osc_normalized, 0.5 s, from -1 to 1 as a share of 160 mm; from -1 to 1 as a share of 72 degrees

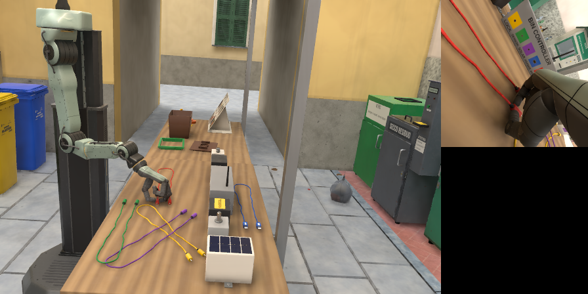R 336 484 1, 40 10 -91, -6 99 8, 2, tips 23 40 127, 25 69 130, 8 52 84, -13 48 74. Base. Camera 1723 696 697, -96 3 -29, 1 100 7

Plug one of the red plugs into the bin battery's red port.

[-0.008, -0.033, 0.193, 0.001, 0.001, 0.021, 0.99, 0.008, 0.092, -0.043, 0.014, -0.084, -0.048, 0.000, 0.008, -0.029, 0.000, 0.012, -0.023, 0.000, 0.000, 0.000]
